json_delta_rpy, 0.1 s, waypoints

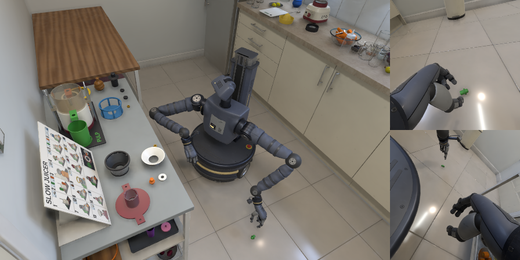R 351 -20 302, 0 0 -100, 34 94 0, 29, tips 15 24 124, 24 69 125, 6 69 125, -10 40 66, -22 39 60. L 363 550 133, 42 -4 -91, -7 -100 1, 21, tips 15 -22 124, 15 -72 125, 6 -43 74, -10 -40 66, -21 -39 60. Base. Camera 1241 706 1718, -56 -45 -69, -66 75 4

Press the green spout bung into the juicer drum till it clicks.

{"right": {"thumb": {"thumb_x": 0.2, "thumb_y": 0.1, "thumb_z": 0.0}, "index": {"index_x": 0.0, "index_y": 0.3, "index_z": -0.2}, "middle": {"middle_x": 0.0, "middle_y": 0.1, "middle_z": 0.0}, "ring": {"ring_x": 0.0, "ring_y": 0.6, "ring_z": -0.5}, "little": {"little_x": 0.2, "little_y": 0.0, "little_z": 0.1}}, "left": {"position": {"x": -7.7, "y": 4.6, "z": -14.1}, "rotation": {"roll": -0.2, "pitch": -0.8, "yaw": -0.2}, "grip": 0.21, "thumb": {"thumb_x": -0.2, "thumb_y": 0.5, "thumb_z": 0.0}, "index": {"index_x": -0.3, "index_y": -0.4, "index_z": 0.0}, "middle": {"middle_x": -0.1, "middle_y": 0.0, "middle_z": 0.1}, "ring": {"ring_x": -0.1, "ring_y": 0.1, "ring_z": -0.9}, "little": {"little_x": -0.1, "little_y": -0.5, "little_z": -0.4}}, "base": {"forward": -0.8, "left": 0.0, "turn_left": -0.1}}
